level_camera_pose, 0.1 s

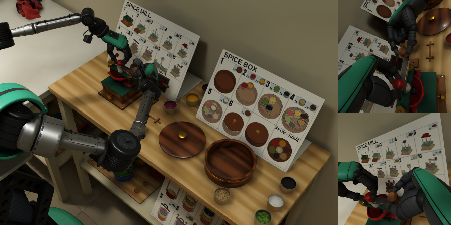R -132 1051 1228, -66 47 58, 66 0 75, 10, tips 16 29 124, 16 64 125, 7 45 63, -10 43 56, -22 42 51. L -198 1054 1289, 1 100 2, -99 1 10, 15, tips 15 -32 124, 24 -63 125, 6 -61 124, -10 -43 56, -22 -42 51. Base. Camera 1231, 0 72 69, 100 0 0
R467763557434547558566500575010t500500500i500500500m500500500r500500500l500500500 L450763572501600502401501510015t500500500i500500500m500500500r500500500l500500500 B500500500

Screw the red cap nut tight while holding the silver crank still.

R467763557434547558566500575000t498511497i501489497 L451763572501600501401501510005t500501500i500501500m500501500r500501500l501501501
